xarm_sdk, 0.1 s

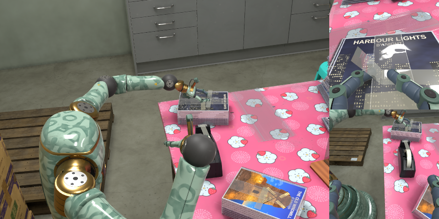R 356 -154 314, 1 87 -50, 100 0 2, 83, tips 0 -50 96, 0 49 97. L 543 396 80, 87 -20 -45, -30 -94 -15, 10, tips 0 8 95, 0 -13 96. Camera 240 -869 873, 8 84 -54, 99 -14 -7
right.set_servo_cartesian([355.7, -153.8, 314.4, 178.0, -59.9, 91.9])
right.set_gripper_position(850)
right.move_thumb(0.0, -49.5, 96.5)
right.move_index(0.0, 49.0, 96.9)
left.set_servo_cartesian([542.8, 396.5, 80.2, -161.6, -61.5, -33.9])
left.set_gripper_position(102)
left.move_thumb(0.0, 8.2, 95.0)
left.move_index(0.0, -12.7, 96.0)

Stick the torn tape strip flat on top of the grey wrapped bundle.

right.set_servo_cartesian([355.7, -153.7, 314.6, 177.9, -59.9, 92.0])
left.set_servo_cartesian([542.4, 396.4, 77.5, -161.5, -61.4, -34.4])
left.set_gripper_position(0)
left.move_thumb(0.0, 2.1, 92.5)
left.move_index(0.0, -0.5, 91.4)
